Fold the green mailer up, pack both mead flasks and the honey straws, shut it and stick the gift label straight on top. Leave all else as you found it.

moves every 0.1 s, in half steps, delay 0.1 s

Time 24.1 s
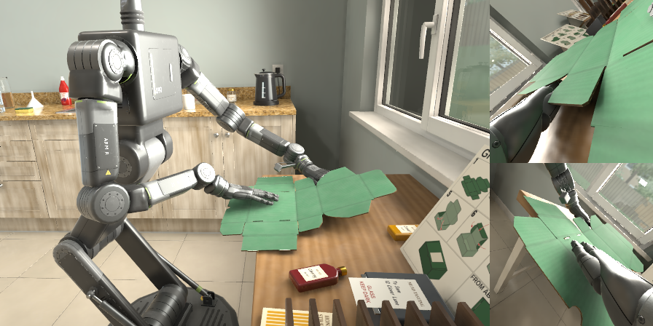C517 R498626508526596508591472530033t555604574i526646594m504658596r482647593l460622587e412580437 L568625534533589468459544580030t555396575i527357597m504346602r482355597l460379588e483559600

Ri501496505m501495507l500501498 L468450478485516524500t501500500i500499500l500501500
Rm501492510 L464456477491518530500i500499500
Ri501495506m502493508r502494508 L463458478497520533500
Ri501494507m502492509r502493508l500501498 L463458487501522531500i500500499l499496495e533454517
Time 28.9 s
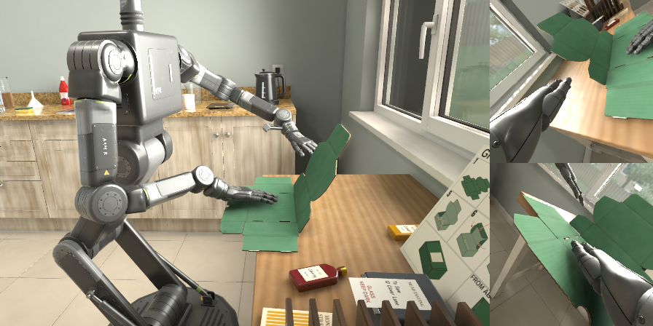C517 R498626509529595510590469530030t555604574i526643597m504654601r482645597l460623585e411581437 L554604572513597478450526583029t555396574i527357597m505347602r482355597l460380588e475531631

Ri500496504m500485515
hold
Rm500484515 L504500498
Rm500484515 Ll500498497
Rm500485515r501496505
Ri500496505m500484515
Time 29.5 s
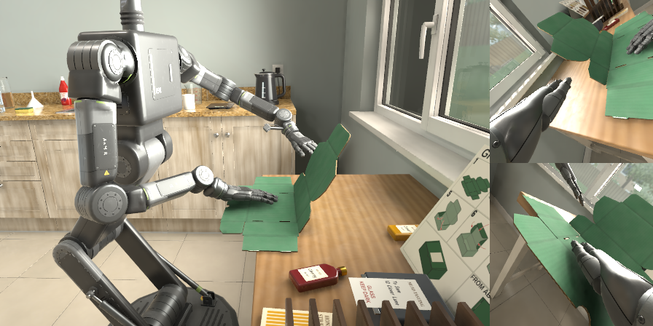C517 R498626509530595510590469530030t555604574i527643597m504654601r482645597l460623585e411581437 L554604572513597478450526583029t555396574i527357597m505347602r482355597l460379588e475531631

hold
hold
Rr501496504 Lt504502501i500501502
Lt519518511i498509510m499506506r501502502l500501500
Ri499496504 Lt522547530i496521519m499521516r502511510l501501501
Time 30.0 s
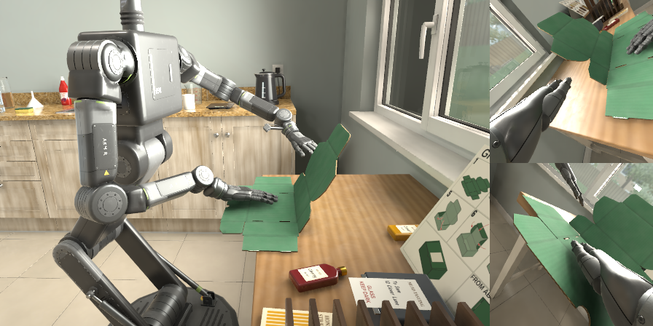C517 R498626509530595510590469530030t555604574i527643597m504654601r482645598l460623585e410581437 L554604572513597478450526583030t556396574i527357597m505347602r482355597l461380588e475531631

Rm500484515 Lt501576544i495530522m499531519r504524519l505505506
Lt458591541i496529518m500536516r504531520l508507507
Lt442574522m500526508r503521512l508509508
Ri500497503m500483515 Lt456540507m500516504r502516506
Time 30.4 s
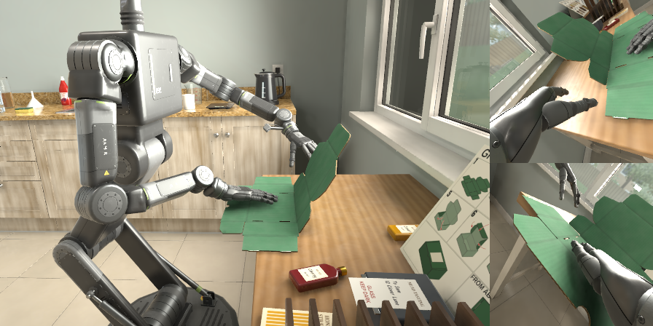C517 R498626509530595510590469530030t555604574i527643597m504654602r482645598l460623585e411581437 L554604572513597478450526583080t552481624i522389622m504383623r486382618l467387596e475531631

Lt481520497l503505504
Lt493508497l502504503
Rr500497503 Lt494505498m500501500r500502501
hold
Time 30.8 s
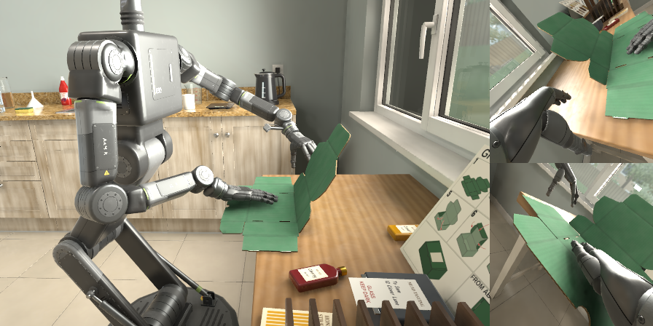C517 R498626509530595510590469530030t555604574i527643597m504654601r482645598l460623585e411581437 L554604572513597478450526583096t520510624i521394624m504393626r488393621l471394601e475531631

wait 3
Rm500482516
Rr501497504
hold
Ri499497504
hold
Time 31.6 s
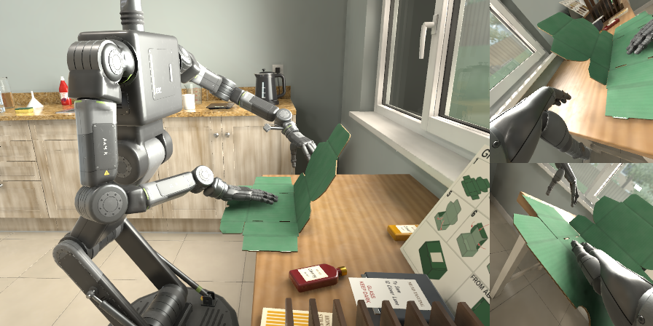C517 R498626509530595509590469530030t555604574i527643597m504654601r482645598l460623585e411581437 L554604572513597478450526583096t515512623i521394624m504394625r488393622l472395602e475531631

hold
Rr500497503
Ri500497503
Rm500482516
hold
Rm500482517r501497503
hold
Rm500481517
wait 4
Rr501497504
hold
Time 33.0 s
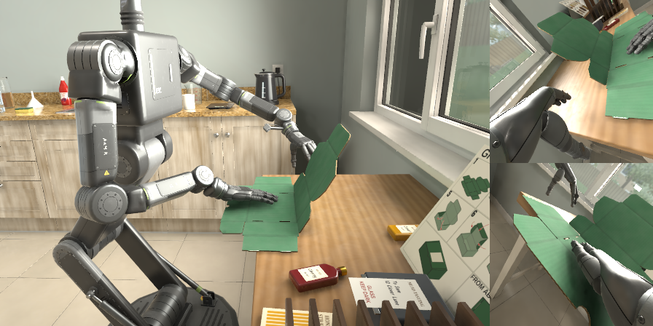C517 R498626509530595510590469530030t555604574i527643597m504654602r482645597l460623585e411581437 L554604572513597478450526583096t515512623i521394624m504394625r488393622l472395602e475531631

hold
hold
Rm500480517r500497503
hold
Ri500498503
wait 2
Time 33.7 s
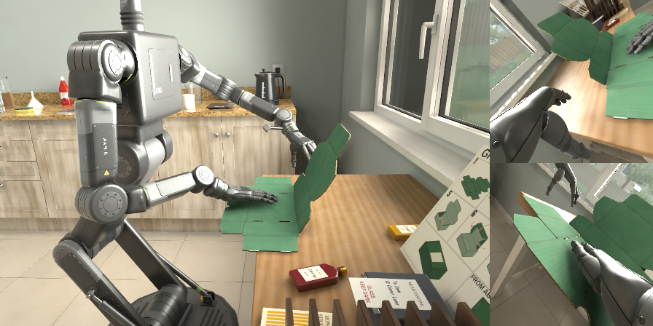C517 R498626509530595509590469530030t555604574i527643597m504654602r482645598l460623585e411581437 L554604572513597478450526583096t515512623i521394624m504394625r488393622l472395602e475531631

Ri500497504
Ri500496504
Ri500495505
Ri500498502r501498502
Ri500499501
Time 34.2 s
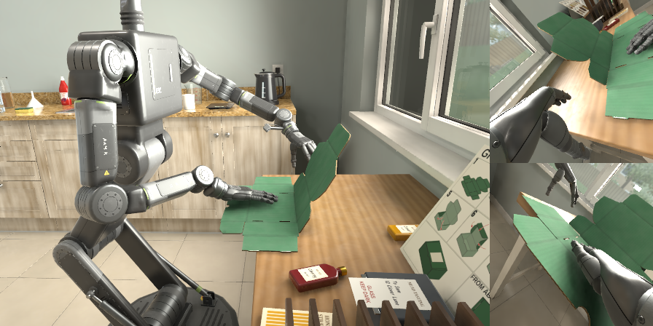C517 R498626509530595510590469530029t555604574i527642599m504653602r482644598l460623585e411581437 L554604572513597478450526583096t515512623i521394624m504394625r488393622l472395602e475531631

Ri500499500
Ri500499500
Ri500499500
Ri500499499m500481517
Ri500499499
Ri500499498m500482517r500499502
Ri500500497
Ri500498500
Ri500499498m500482517
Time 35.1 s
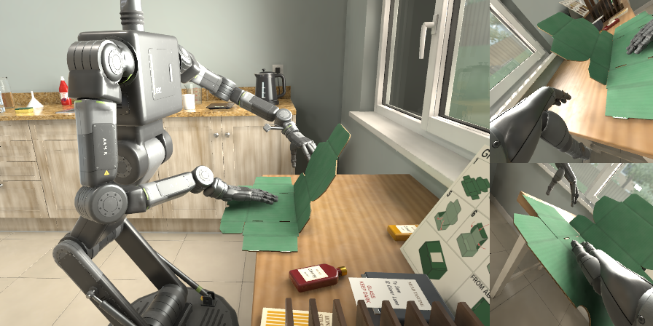C517 R498626509529595509590469530030t555604574i527643595m504655601r482646597l460623585e410581437 L554604572513597478450526583096t515512623i521394624m504394625r488393622l472395602e475531631

Ri501500498m500482517r501497503
Ri501500499
Ri500500501
Ri499500503r500497503
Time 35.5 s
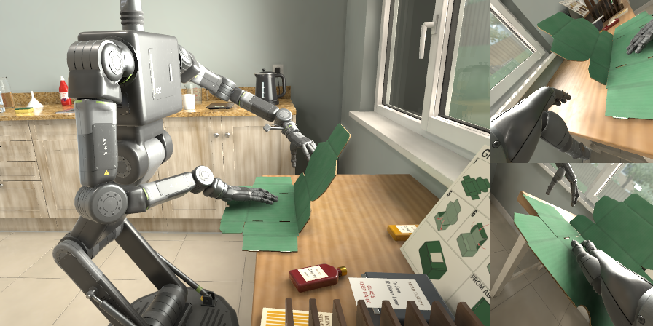C517 R498626509529595509590469530030t555604574i527643594m505655600r483646596l460623585e410581437 L554604572513597478450526583096t515512623i521394624m504394625r488393622l472395602e475531631

Rm500481517
hold
Ri500499502
Ri500499502m500478518r500497504
hold
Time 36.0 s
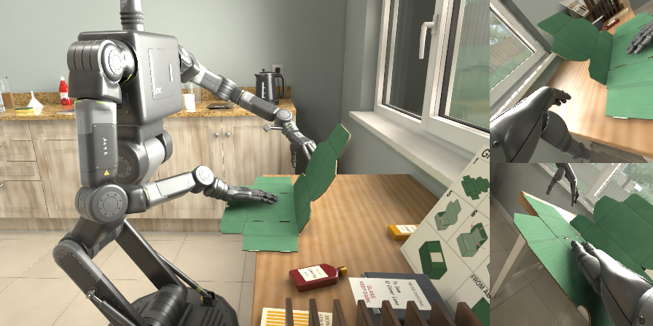C517 R498626509529595509590469530031t555604574i527644595m504655600r482646596l460623585e411581437 L554604572513597478450526583096t515512623i521394624m504394625r488393622l472395602e475531631

Ri500498503m500478519r500496504
Rm500478519
Rm500478519
hold
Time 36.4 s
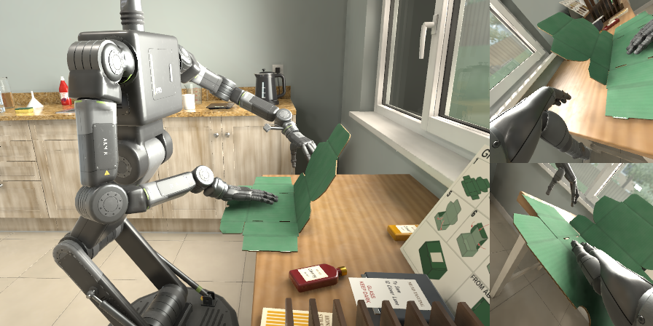C517 R498626509529595509590469530030t555604574i527644596m504654601r482645597l460623585e411581437 L554604572513597478450526583096t515512623i521394624m504394625r488393622l472395602e475531631

Rm500477519r500496504
Rr500496505
Rm500477520
Rm500478519
Ri500498502m500478519r501497504
Rm500477519
Ri500498502
Rm500477520r500498502
hold
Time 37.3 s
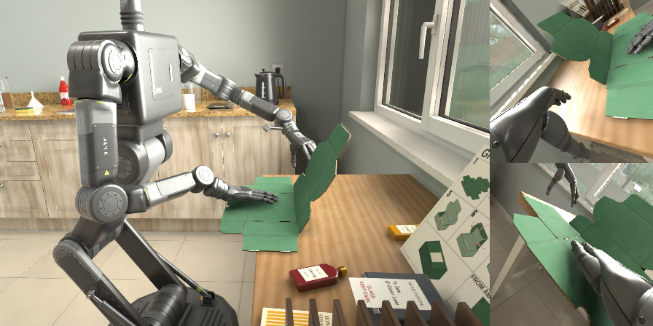C517 R498626509530595509590469530030t555604574i527643597m504654602r482645598l460623585e411581437 L554604572513597478450526583096t515512623i521394624m504394625r488393622l472395602e475531631

hold
Rr500497503
hold
hold
hold
hold
hold
hold
Rm500477519
hold
hold
hold
Rr501498502
hold
hold
Rr500498502
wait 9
Ri500499502m500477518
hold
hold
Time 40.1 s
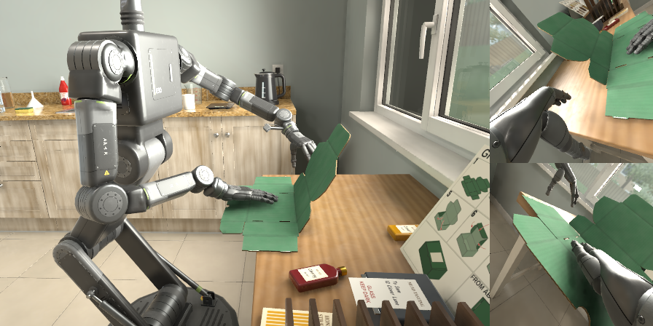C517 R498626509530595509590469530030t555604574i527644597m504653602r482645597l460623585e411581437 L554604572513597478450526583096t515512623i521394624m504394625r488393622l472395602e475531631

Ri500496504m500477519r500498503
Ri500496505m500476519
Ri500496504
Ri500498502m500476520
Ri500497503m500476520r500499501
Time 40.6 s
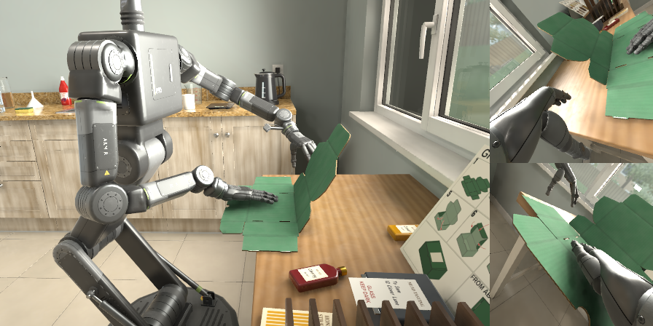C517 R498626509530595509590469530029t555604574i527643598m504653602r482645598l460623585e411581437 L554604572513597478450526583096t515512623i521394624m504394625r488393622l472395602e475531631

Ri501500500
Rm500477519
hold
Ri500499501
hold
Rr501498502
Rm500477520
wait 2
Ri500498501r500498502
hold
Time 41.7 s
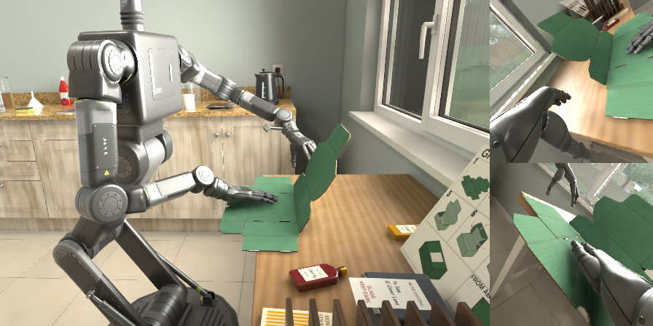C517 R498626509530595509590469530030t555604574i527644596m504654602r483645597l460623585e411581437 L554604572513597478450526583096t515512623i521394624m504394625r488393622l472395602e475531631

hold
Ri500499501
Ri499500500
hold
hold
Ri500500501m500476520
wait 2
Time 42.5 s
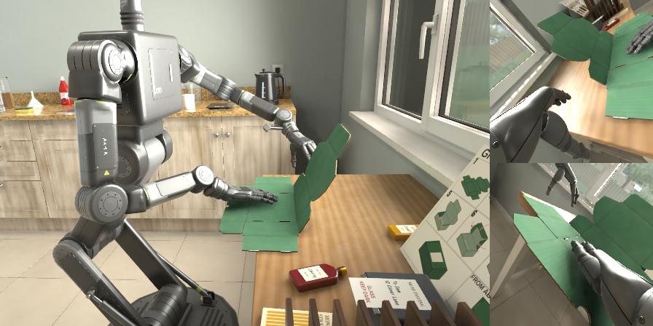C517 R498626509530595509590469530030t555604574i526644595m504654601r482645597l460623585e411581437 L554604572513597478450526583096t515512623i521394624m504394625r488393622l472395602e475531631

Ri500498503r500498503
hold
Rm500476520
Rr500498502
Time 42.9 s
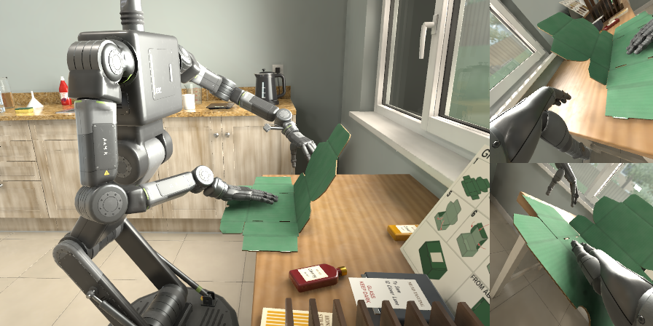C517 R498626509530595509590469530030t555604574i526644597m504654602r482645598l460623585e411581437 L554604572513597478450526583096t515512623i521394624m504394625r488393622l472395602e475531631

Rm500476519r500499501
Ri501498502
Rr500498502 L494500486500492506500
L482502467503480517500e511470505
Ri500499501 L476500455506474522500
Ri500499501 L475498454506472522500
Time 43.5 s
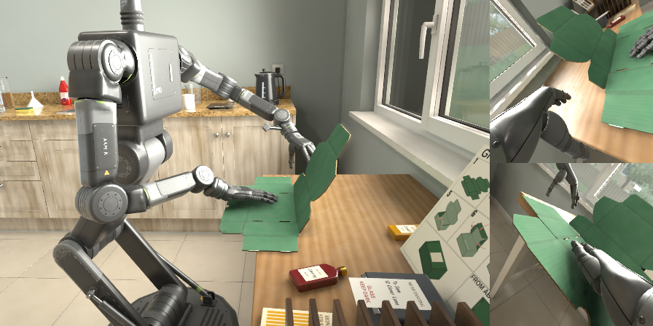C517 R498626509530595509590469530029t555604574i527643597m504653602r482645598l460623585e411580437 L551604567506598481439519577096t515512623i521394624m504394625r488393622l472395602e477526632

L473500455505474521500e527464495
L475502454503474520500e524476492
L475504451502474518500e515500490
Rm500476520 L469516448500478514500e500526492
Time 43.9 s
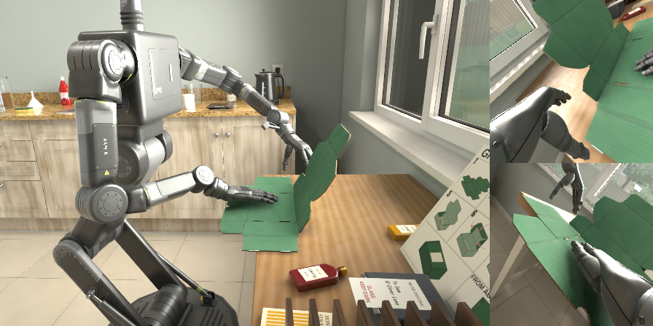C517 R498626509530595509590469530030t555604574i527644597m504653602r482645597l460623585e411580437 L546605559497599483426509567096t515512623i521394624m504394625r488393622l472395602e481521631

L460528449497484506500e488542492
Ri500498501 L448528462
Rm500476520 L442518486499502499500
L439508500500512500500
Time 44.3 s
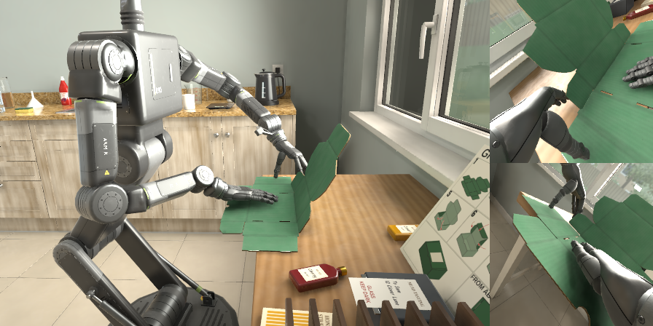C517 R498626509530595509590469530030t555604574i527643596m504653602r482645597l460623585e411580437 L536609550495598482420507559096t515512623i521394624m504394625r488393622l472395602e480528629

Ri500499501 L438502502500520500500
Ri501500500 L449490484504522498500
L461480466511520497500
L469478446515516495500
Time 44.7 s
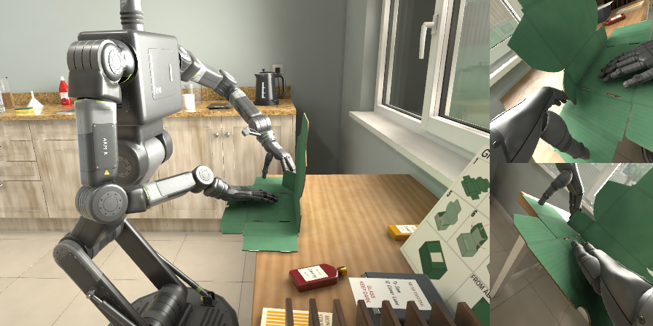C517 R498626509530595509590469530030t555604574i527643596m504654601r482645597l460623585e411580437 L525608549494599484428507569096t515512623i521394624m504394625r488393622l472395602e475526633

Ri500500501 L473482436515508493500i501500500
Ri500499503r501498502 L480488434512500490500
Ri500500501 L485492434510492490500
Ri500498503 L495496438507484493500i502499500
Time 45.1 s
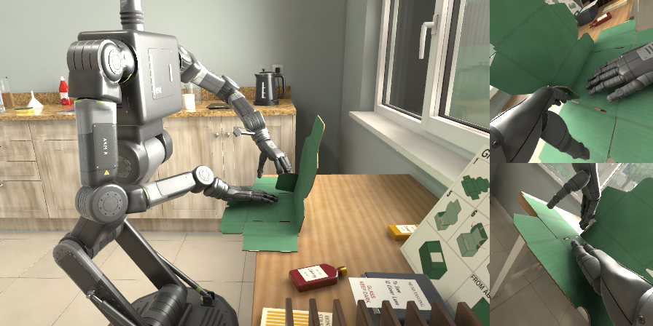C517 R498626509530595509590469530030t555604574i527644596m504654601r483645597l460623585e411580437 L520605537499600494431503572096t515512623i520396625m504394625r488393622l472395602e478532629

Ri500498502 L503498442504478496500i502498499e520550453
Rm500476521 L510500452503474497500
Ri499498502 L516500460501474499500
Ri499499501r500498503 L507496496503492500500
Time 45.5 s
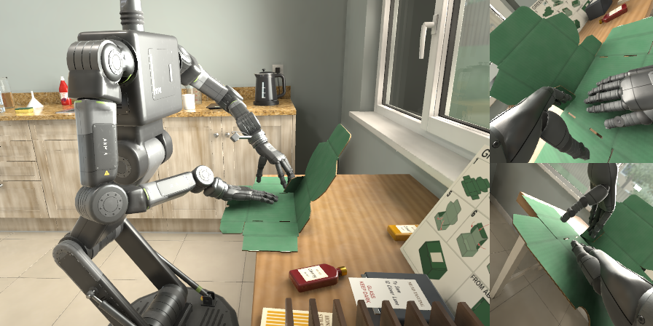C517 R498626509530595510590469530029t555604574i527643598m504653602r483645597l460623585e411581437 L520605527503600497420504560096t515512623i522398625m504394625r488393622l472395602e482542619

Ri499500500m500477519 L491490538501518501500i500494498
Rr500499502 L486478570500534500500
Ri499500499 L489464575500536500500i499494498
Ri500500499r500500501 L496452571500536500500i499498499
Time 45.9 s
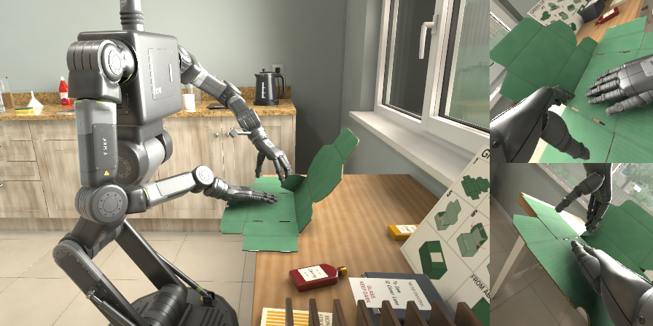C517 R498626509530595510590469530029t555604574i527643598m504653603r482645598l460623585e411581437 L519601535503600498428504569096t515512623i522394624m504394625r488393622l472395602e480537624

Ri500500499r500500499 L499446565499534501500i499501500
Ri500500498m501478518r500499501 L503458547499522501500
Ri500501497r500499501
Ri500502496r500500499 L501498501501502501500
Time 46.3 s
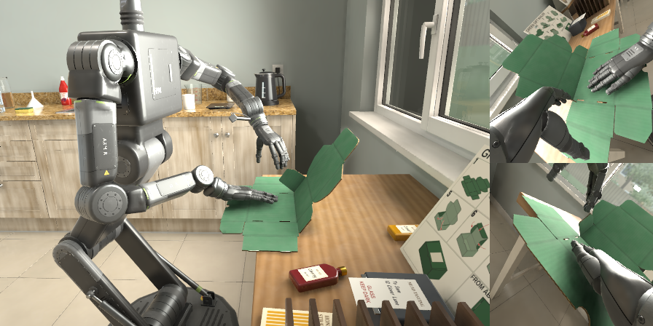C517 R498626509530595510590469530029t555604574i527643598m504653603r482644599l460623585e411581437 L518592547502600497443504582096t515512623i521394624m504394625r488393622l472395602e474520635

Ri500502495
Ri500503494
Ri500503494r500500499
Ri500500501
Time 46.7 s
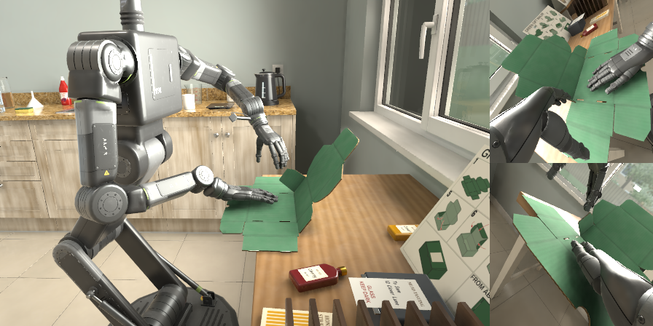C517 R498626509530595509590469530030t555604574i527645593m505653602r483644598l460623585e411581437 L518593547502600497443503582096t515512623i521394624m504394625r488393622l472395602e474520635

Ri500498504r499500498
Rr499500498
Rr499500498
Ri500499501r499501497
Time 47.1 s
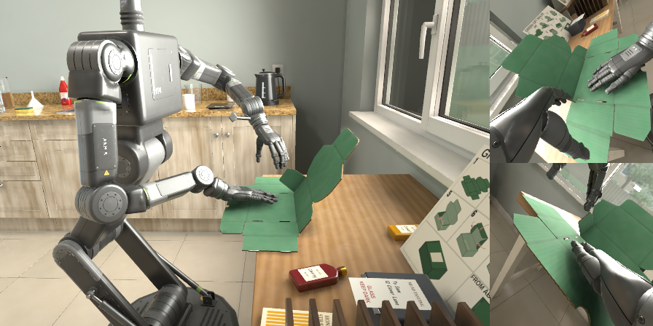C517 R498626509530595509590469530030t555604574i527644596m504654601r482645597l460623585e411581437 L518593547502600497443503582096t515512623i521394624m504394625r488393622l472395602e474520635

Rr499502496
Rr499502496
Rm500477518r499503494
Ri500499501r499503494
Rr499504492
Ri500499502r499504492
Rm500476520r499503494
Rr500500499
Ri501499501r500499501
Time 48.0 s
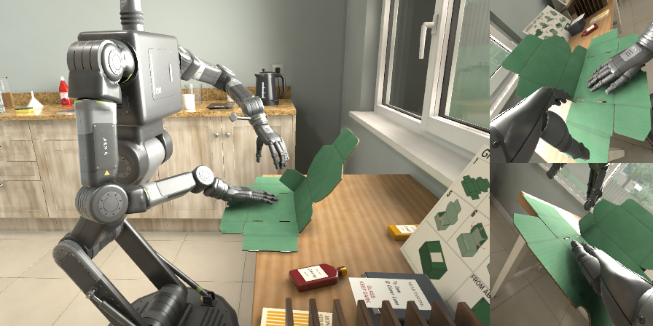C517 R498626509529595509590469530031t555604574i527645596m504654600r481648594l460623585e411581437 L518593547502600497443503582096t515512623i521394624m504394625r488393622l472395602e474520635

hold
Rr501499501
Ri500499501m500476521
Ri500498502
Rm500475521
Ri500498502m500476520r500500499
Ri500498502
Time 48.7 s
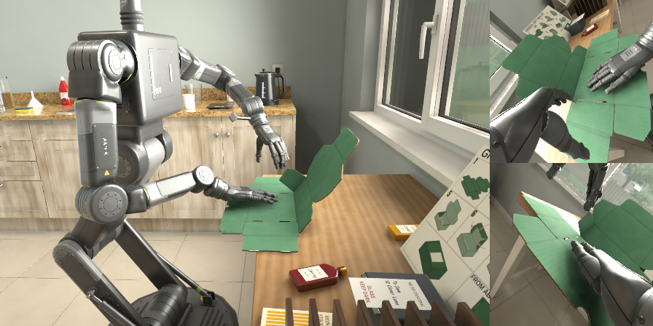C517 R498626509530595509590469530030t555604574i527643597m505654602r482645598l460623585e411581437 L518593547502600497443503582096t515512623i521394624m504394625r488393622l472395602e474520635

hold
Rr500500498
Rr500500498
Rr500501497
Rm499476520r500502496
Rr500502495
Ri500498503r500502495
Rr500503494
R494518492r500499501 L504498493500504500500t500490502i500509502m500504500r500504500l500503502
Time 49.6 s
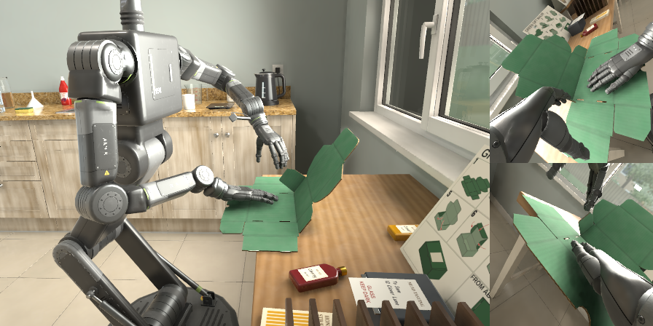C517 R498626509529595509590469530030t555604574i527644596m504654601r482647594l460623585e411581437 L518593547502600497443503582096t515512623i521394624m504394625r488393622l472395602e474520635

R494496492495502517500i500498502r500499502 L506494473501516501500t500489502i500510502m500509500r500509500l500507504
R488474489495500517500i500499501m500476520r500498504 L510490454501528501500i500509501m500512500r500512500l500509505
R471466472496496516500r500498504 L510486443501534501500t500495500i500505500m500510500r500510500l500508504
R449470455497492511500i500501498m499481514r500498503 L507486443503534500500t500496500i500504500m500505500r500505500l500504502
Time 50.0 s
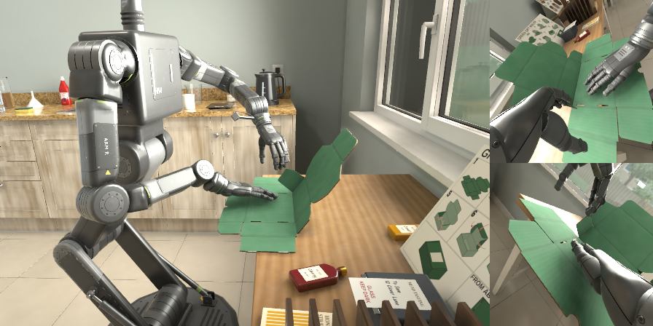C517 R496621507525596508591474531022t555604574i527642598m505640615r482646596l460623585e411580434 L519591539501600498457502590081t515501625i521405625m504405625r488405622l472404607e480522631

R430482440497488509500 L506486445503532500500t500494500m500501500r500502500e547506462
R422488431499484507500i500501499m499494504 L507488446503532500500t499500500i500501500m500501500
R417492427499482507500m500499500e459444398 L510488446501532501500t500495500i500502500m500502500
R417492427497484506500m500504497e459434401 L510494443501532501500t500501500i500501500m500501500
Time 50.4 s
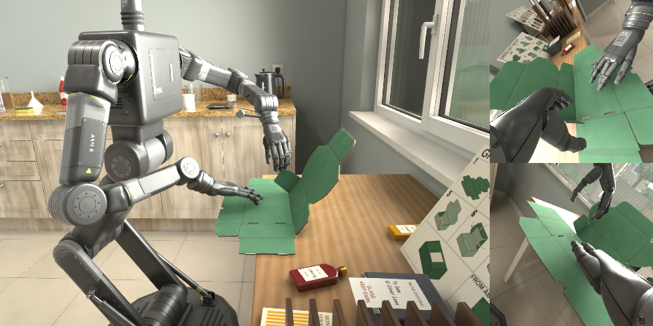C517 R481617493521597509588477541018t555604574i527644597m504631621r482644598l460623585e403571415 L521589528500600499480501598075t515498625i521408626m504408625r488407622l472406607e490524623

R419492429499484504500m500506496 L508506439501532501500
R420494430499482504500m500515489 L507524438503530500500
R420502433500480503500m500515488 L504552446503520500500
R420514436501480499500m500512489 L504574455
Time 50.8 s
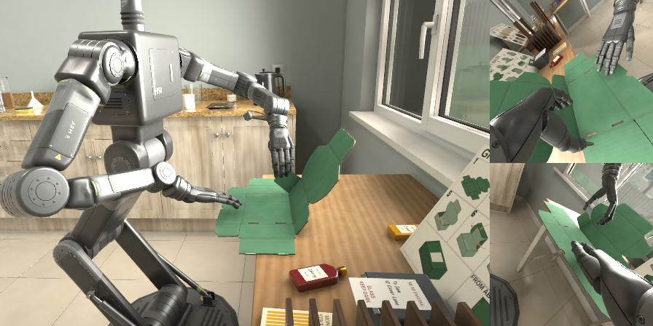C517 R465616479518598511583479552025t555604574i527643597m504645611r482644598l460623585e394555397 L523593516500600501500499600075t515498625i521408626m504408625r488407622l472406607e499529611

R422532443504480496500m501506494 L503584465500502500500
R434550459504480496500m501505494 L501576473
R470566485503488497500 L500558486
R512564514 L500540494
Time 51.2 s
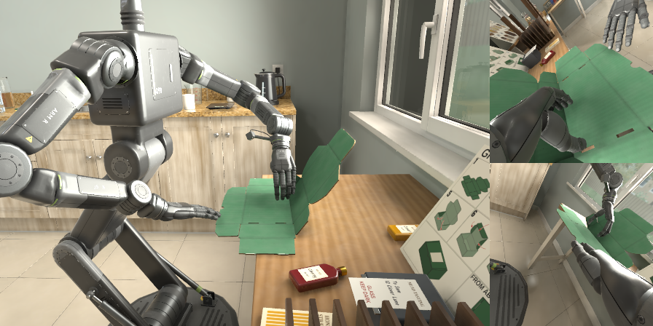C517 R452626470520597516575475561029t555604574i527643597m505652603r482645597l460623585e385546393 L523609510500600502501498600075t515498625i521408626m504408625r488407622l472406607e500537603

R552536541500500500500 L501530499
R565504553 L501528501
R542476548499506501500m498500500
R515462539499512504500m498499501 L500520506m500497501
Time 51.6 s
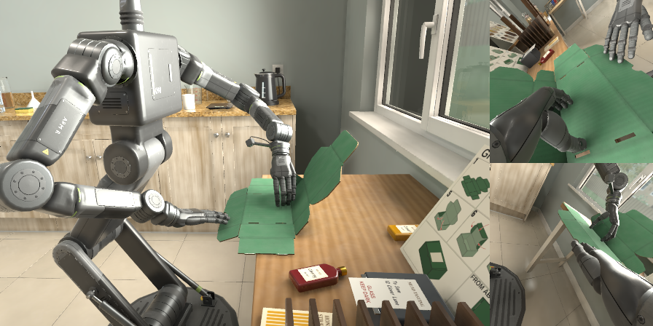C517 R461629479521596517574473561030t555604574i527643597m505654601r483646596l460623585e392554398 L523611509501600500501500600074t515498625i521409626m504410625r488407622l472406607e499539602

R504456534499516504500e496514516 Li500498500
R507454534497516503500 Lt499500500m500496501
R515454534499516501500
R521456533499516501500m501500500 Lm500495501
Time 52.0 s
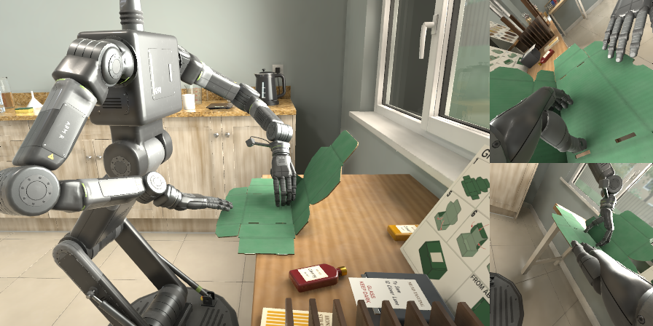C517 R462620486522597513581475553030t555604574i527643597m504653602r482645598l460623585e392558402 L523611509501600500501500600074t516498625i521409626m504410625r488407622l472406607e499539602

R528460535500516503500 Li500497499
R533464534497516506500
R538468533496516507500 Lm500494501
R542472529495516511500 Li500500501
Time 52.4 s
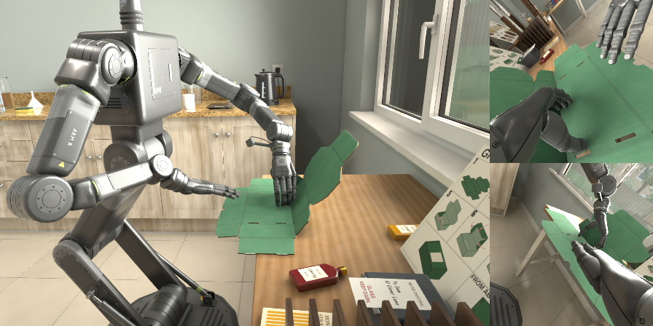C517 R468613493520597510587477543030t555604574i527643597m505653602r482645598l460623585e393565410 L523611509501600500500500600075t516499625i521407625m504410624r488407622l472406607e499539602

R546480516495510514500 Li500501501m500493502
R548486504495504514500 Lt498500500
R547494497495502511500 Li500502500m500493502
R540500496496500510500 Lm500492502
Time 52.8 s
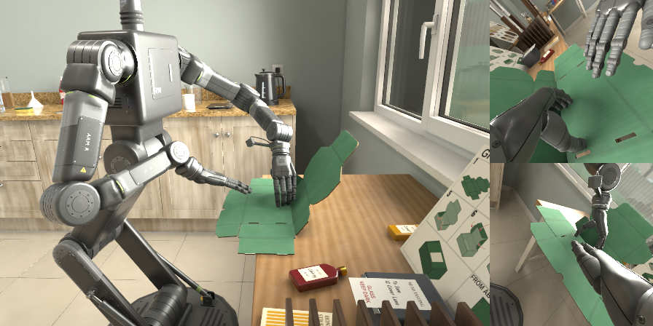C517 R477609496511599504592488538030t555604574i527643597m505653602r482645598l460623585e405574420 L523611509501600500500500600075t516498625i521407626m505410625r488407622l472406607e499539602

R532504495497500509500
R528508494497500509500 Lt497500499i500501500m499491502
R524512495499500507500
R520512497499500504500 Lm499490502
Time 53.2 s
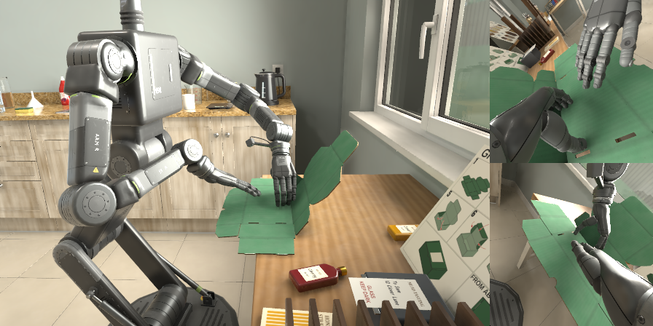C517 R482610495506600502592494538030t555604574i527643597m505653602r482645598l460623585e410575421 L523611509501600499500501600074t516498624i521408625m504410625r488407622l472406607e499539602

R513508498e516500498
Re508498497 Lt497500500
R503500497
Lm499490501
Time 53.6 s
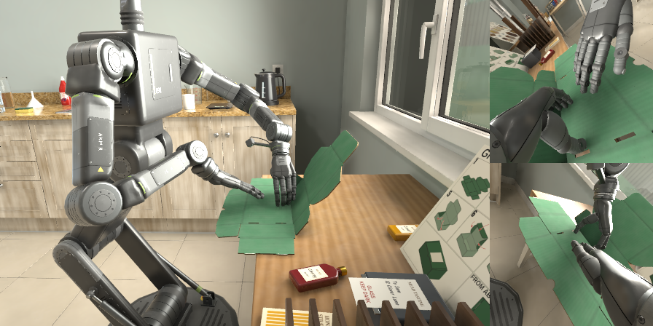C517 R484612495505600502592495538030t555604574i527643597m505653602r482645598l460623585e414575421 L523611510501600499500501600074t515498624i521408625m504409625r488407622l472406607e499539602

Lm499489501
hold
Lt497501501
R504500498
Lm499489501
Lm499488501
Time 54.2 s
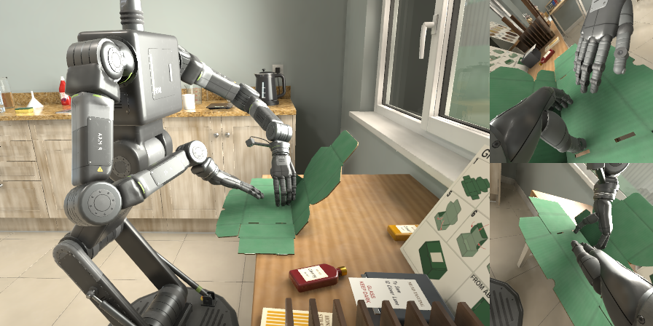C517 R484612495505600502592495538030t555604574i527643597m505653602r482645598l460623585e414575421 L523611510501600499500501600074t515498625i521408625m504409625r488407622l472406607e499539602

hold
Lt499502500i500501500m499495501
R501500499 Lt500497500i500503500m500500501
R483492500501500496500 Lt500492500i500505500m500502500
R458482504505500489500 Lt500490500i500505500m500502500
R438488505508498483500 Lt500490500i500503500
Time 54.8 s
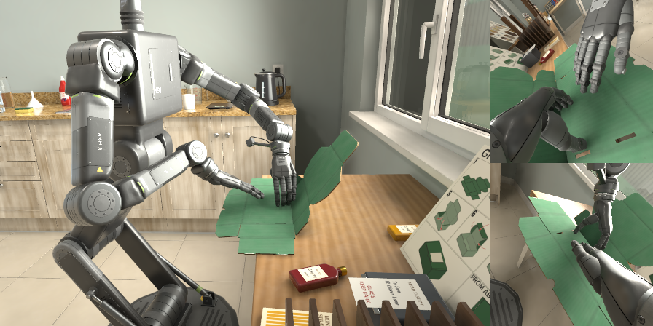C517 R483611495506600502592494538030t555604574i527643597m505653602r482645598l460623585e412575421 L523611509501600500500500600074t515499625i521410625m504410625r488407622l472406607e499539602

R431504498508496480500 Lt500493500i500502500m500500501
R433512472507492484500 Lt500495500i500501500
R438510444504486490500 Lm500500501
R447500419501488496500e458412402 Lt500497501i500500501m500499501
